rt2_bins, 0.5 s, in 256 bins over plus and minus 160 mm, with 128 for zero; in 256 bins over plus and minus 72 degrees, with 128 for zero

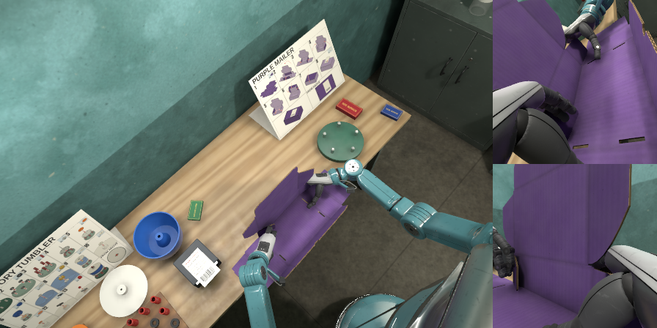R 621 -85 828, -1 82 -58, 84 32 44, 68, tips 23 7 124, 21 92 126, 4 89 126. L 575 126 838, 7 -11 -99, -54 83 -13, 92, tips 15 6 125, 21 -101 125, 4 -100 126. Base. Camera 327 288 2067, 39 -24 -89, -69 -71 -11

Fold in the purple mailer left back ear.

0 128 128 128 128 128 128 65 128 128 128 128 128 128 128 128 128 112 161 129 128 128 130 124 129 104 130 127 145 130 128 138 128 128 128 128
